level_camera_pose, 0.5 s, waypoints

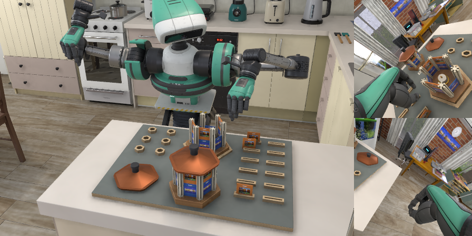R -403 431 1301, 0 100 0, -38 0 -92, 0, tips 13 41 123, 19 51 125, 6 44 68, -10 41 60, -21 40 55. L 183 562 1061, -4 99 -10, 53 11 84, 4, tips 15 -33 124, 16 -60 126, 6 -43 74, -10 -40 66, -22 -39 59. Base. Camera 718, -1 47 88, 100 3 0
R399608575500600500462500408000t500500500i500500500m500500500r500500500l500500500 L546641515496599490553511584004t500500500i500500500m500500500r500500500l500500500 B500500500

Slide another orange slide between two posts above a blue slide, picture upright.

Rt501503499i500498499 L560651515498599490520510597003l501500500
